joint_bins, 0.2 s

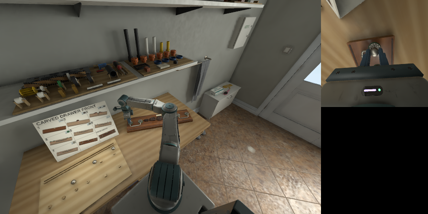R joints 53 92 89 87 -92 89 -24, 630 -121 59, 0 0 -100, 84 -55 0, 23. Torso joints 596. Base. Camera -14 94 775, 55 -50 -67, -67 -74 0

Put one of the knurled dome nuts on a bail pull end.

128 130 130 127 128 129 210 24 127 128 128 128
